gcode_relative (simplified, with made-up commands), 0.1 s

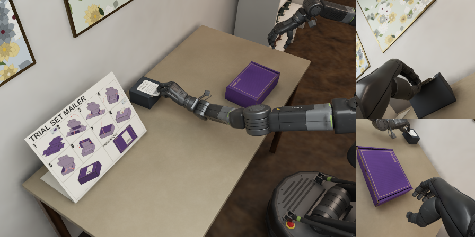R 530 -147 179, 0 0 -100, 74 67 0, 40, tips 15 19 124, 21 74 125, 4 74 125, -13 75 122, -28 77 109. L 788 387 82, 86 22 -46, -44 -11 -89, 0, tips 15 -42 123, 22 -53 125, 6 -53 126, -9 -40 59, -21 -39 53. Base. Camera -47 1148 1089, 48 -50 -73, -72 -69 0

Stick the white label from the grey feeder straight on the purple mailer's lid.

T1 G91 G1 X0.0 Y0.0 Z0.0 A0.0 B0.0 C0.0 S40.0
T2 G91 G1 X0.0 Y0.0 Z0.0 A0.0 B0.0 C0.0 S0.2
